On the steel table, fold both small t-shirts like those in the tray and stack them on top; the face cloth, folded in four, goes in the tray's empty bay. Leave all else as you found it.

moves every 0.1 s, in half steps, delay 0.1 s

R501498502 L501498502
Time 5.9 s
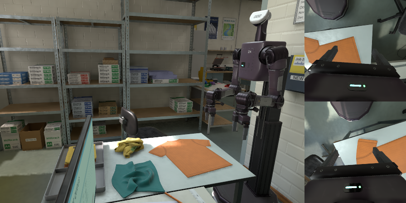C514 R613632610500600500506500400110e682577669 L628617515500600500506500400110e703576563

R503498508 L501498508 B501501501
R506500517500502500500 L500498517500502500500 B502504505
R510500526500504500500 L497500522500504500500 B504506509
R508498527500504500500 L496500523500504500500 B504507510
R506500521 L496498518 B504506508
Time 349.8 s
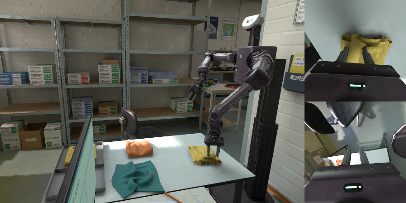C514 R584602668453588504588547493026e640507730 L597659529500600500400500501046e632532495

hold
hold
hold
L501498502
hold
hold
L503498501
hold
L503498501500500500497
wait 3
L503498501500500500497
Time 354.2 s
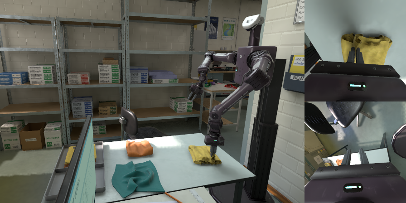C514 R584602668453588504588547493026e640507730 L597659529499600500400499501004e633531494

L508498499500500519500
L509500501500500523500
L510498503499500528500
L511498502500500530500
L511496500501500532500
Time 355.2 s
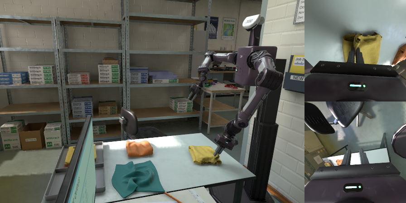C514 R584601668453588504588547493026e640507730 L602659529453588501412453501004e645532489

L513506502500500536500
L511504502499500532500
L510502503499500526500
L507502502500500517500
L505502502500500511500
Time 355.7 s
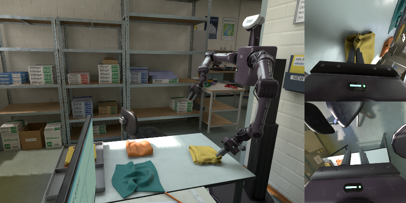C514 R584601668453588504588547493026e640507730 L604660529429571501429429501004e645544494

L504500501500500506500
hold
hold
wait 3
L501498502500500500524
hold
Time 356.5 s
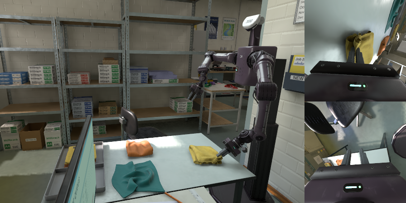C514 R584602668453588504588547493026e640507730 L605661529426567501433426501004e646547495

hold
hold
hold
hold
hold
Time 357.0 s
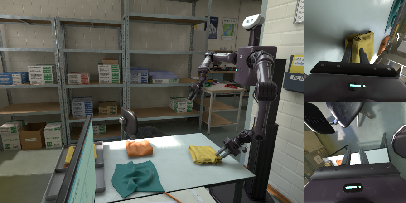C514 R584602668453588504588547493026e640507730 L605661529426567501433426501028e646547495

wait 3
L504498501
L509496501
L517488500
L523478500
L528468501497502499500
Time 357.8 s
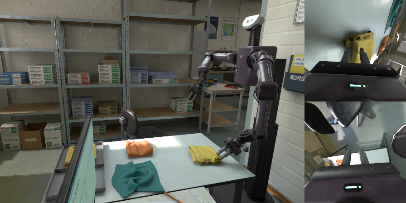C514 R584602668453588504588547493026e640507730 L608658529426567501433426501028e647546494

L526460501497506497500e523466475
L522450503494514494500e528448466
L522440503490520489500
L517440505490520491500
L512452504494514494500
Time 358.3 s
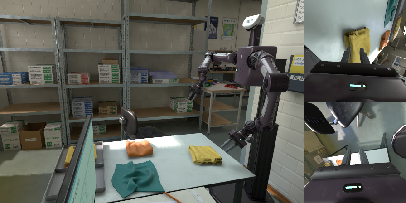C514 R584601668453588504588547493026e640507730 L614644529431572505429431515028e653531486

L508470504497508497500
L504486501
L502496499500502500500
hold
hold
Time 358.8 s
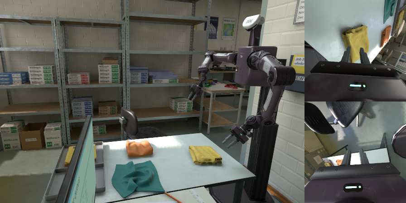C514 R584602668453588504588547493026e640507730 L615640529433574507428433519028e655526484

hold
R504500499500502500516 L500498506499500498514
R504502494497504499500 L497498510497504499500
R504506488495508498500 L491496516495508498500
R506508481495512498500 L485496523494510494500
R508510474492516496500 L479496531493514492500
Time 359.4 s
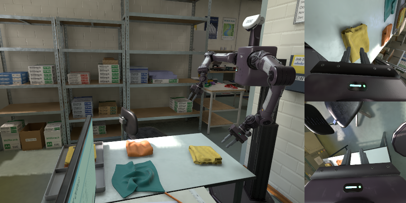C514 R585602666454589504588546489026e639508728 L613640531434575508428434523035e655526484

R508514469490520495500 L474494539490518491500
R511518460490526495500 L470494547489522487500
R513518455489530493500 L465492555486526486500
R512520451487530492500 L463492556486528484500
R511520449485532493500e465522455 L462490560486530484500
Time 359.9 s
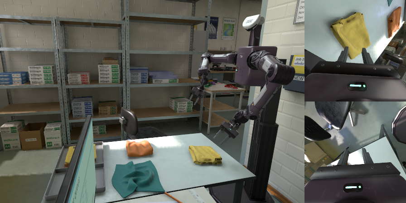C514 R587607655460592505584539463042e626513717 L604639544445583511429447545042e652524485

R514520450485532493500e468520454 L462490560484530485500
R516522450485532493500 L462490559484530485500
R514522450485532493500 L462490559486528484500
R513520448485532493500 L462490559486528484500e425524540
R513520448487532492500 L461492557484530485500
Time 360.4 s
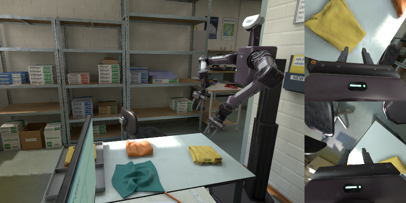C514 R590614640468595503570526434042e619521706 L593636561461591512439465571042e637530491

R515522448487532492500 L461492557483530483500
R515522448485532493500 L463490556483528483500
R513520448485532493500 L463488556484528485500
R513520448485532493500 L464490558484530485500
R513520448485532495500e495528462 L461490557484530485500
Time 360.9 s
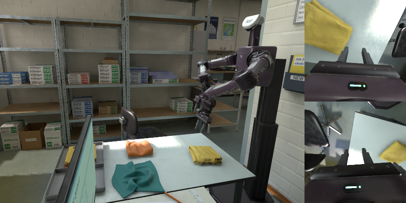C514 R592619626475597499550512414042e616528697 L583634575476597507456483588042e620534505

R513520448485532495500e495524463 L461490557484528485500
R513520448485532493500 L461488557484528485500
R513520448487532492500 L462488554484528485500
R512518451487530492500 L463488552484526486500
R510514456487526494500 L468490546487524488500
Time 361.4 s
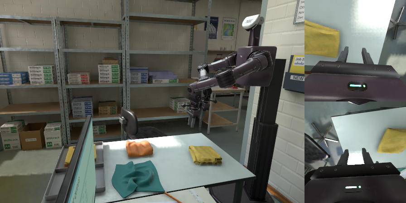C514 R595626612480598493520497402042e615536687 L571632590491600496481502598042e604535530

R509512465490522495500 L476490539490520489500e472480587
R509510471490516497500 L481490530491516493500e478474574
R507508478493512498500 L483492523494512496500e486480560
R507504485496510499500 L489496517497508497500e494494543
R505502490497506499500 L495496508497506499500
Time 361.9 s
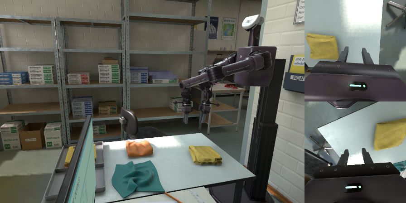C514 R596629602482598487500487401042e617542682 L564630601499599487500513599042e597530552

L499498503
hold
hold
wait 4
R503498503
hold
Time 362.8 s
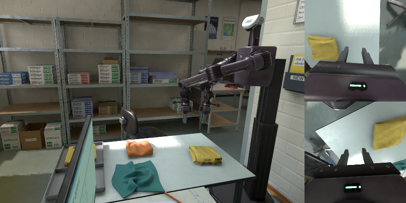C514 R597630601483598487498486401042e617543681 L563630602499599486502514599042e597530554

hold
hold
B499504501
B496514506
B491528512
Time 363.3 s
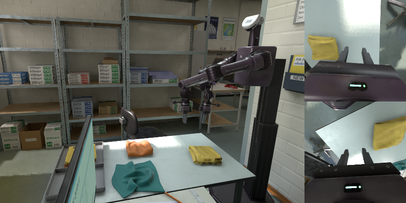C514 R597630599483598486499486401042e617543679 L563630599499599486501514599042e598530550

B487540516
L505498485502500499500 B485546518
B486545518
B489537515
B492524510
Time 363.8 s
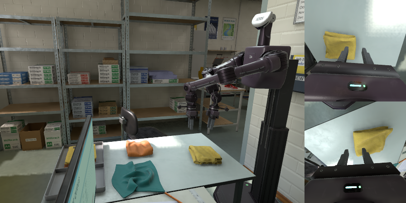C514 R603629569483598486505487401042e617543655 L569630567501599487496513599042e605530526

L499498515 B497509504
hold
hold
hold
hold
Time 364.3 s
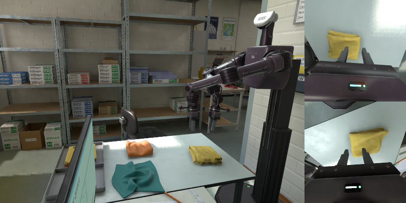C514 R603630567484598485506486401042e617543648 L570630565501599486495514599042e608530519

hold
hold
hold
hold
R501500504
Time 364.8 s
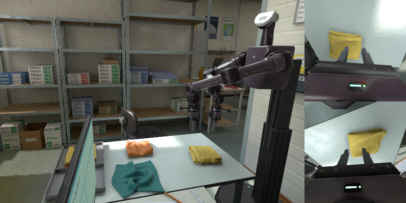C514 R604630565484598486506486401042e617543647 L570630563501599486495514599042e608530518

R503508501e500510500 L502508499e499510504
R504522499e500524500 L504524499e499526504
R502538499e500538500 L504538499e500540506
R500548500e502544499 L502546499e501546508
R503548501e502544499 L501546502e501546508
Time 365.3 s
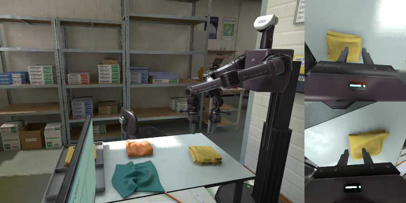C514 R604638565484598486506486401042e618550647 L570638563501599486495514599042e608538519

R503540501e500540500 L503540501e500542506
R503536501e500538500 L504536501e499540504
R502530499e498534501 L502530499e499536503
R502518499e496528501 L503518501e499528503
hold
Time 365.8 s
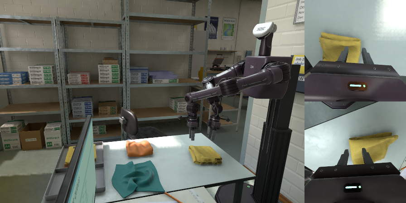C514 R604647565484598485506486401042e617561647 L570647563501599486495514599042e608548518

hold
hold
hold
hold
R501506502 L504506501
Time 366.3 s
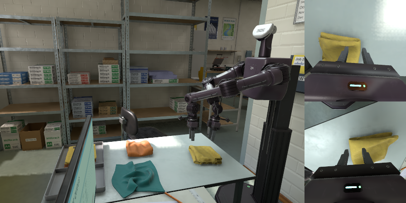C514 R604647565484598485506486401042e617561647 L570647563501599486495514599042e608548518

R499512503 L507514502
R494522502502500499500 L511524502503500501500
R492532503503500497500 L514532503
R492538503503500497500 L516538503502500499500
R494536502504500499500 L512538504503500501500
